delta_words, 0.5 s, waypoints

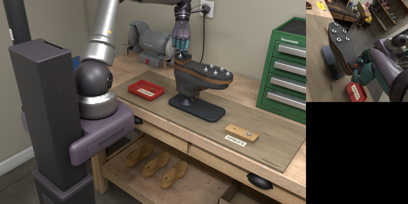R 139 487 1210, 1 100 1, -6 1 -100, 15, tips 17 26 107, 17 68 108, 7 44 74, -10 40 65, -21 39 59. Base. Camera 727, 1 51 86, 100 -1 0

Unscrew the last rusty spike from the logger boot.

R left 1 up 1 away 1 tipnear 1 cw 16 tipleft 1 open 1t500500500i500500500m500500500r500500501l500500500 B500500500
